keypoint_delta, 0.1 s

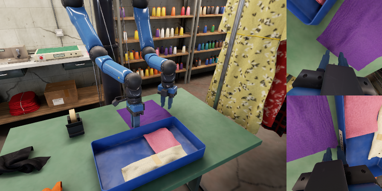R -43 504 599, 1 98 -18, 43 -17 -88, 21. L 127 489 755, 0 100 -2, -86 1 52, 31. Base. Camera 548, 0 49 87, 100 1 0

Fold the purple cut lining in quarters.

R499491503499502506504501499 L492501503499500508500500494
